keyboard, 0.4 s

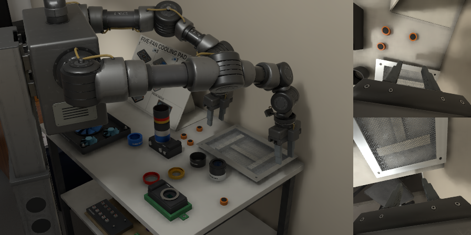R 337 850 1192, 7 99 -10, 77 1 63, 51. L 128 851 1447, -7 99 10, 78 0 63, 50. Base. Camera 929, -1 50 87, 100 3 0

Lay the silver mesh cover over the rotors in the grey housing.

R> a2 f10 L> a3 f10
